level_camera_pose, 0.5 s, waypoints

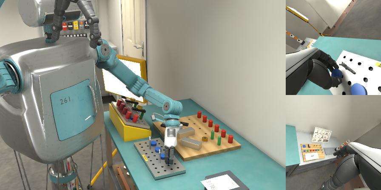R -141 106 597, 0 100 0, 84 0 -54, 96, tips 15 -12 123, 21 106 124, 4 106 125. L 101 715 1055, 0 100 0, 5 0 100, 21, tips 14 -28 124, 24 -63 126, 7 -66 125. Base. Camera 767, -1 37 93, 100 2 0
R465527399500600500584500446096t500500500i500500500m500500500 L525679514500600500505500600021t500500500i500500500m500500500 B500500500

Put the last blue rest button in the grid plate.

L525681514500600500505500600007t504474491i498514495m499511496
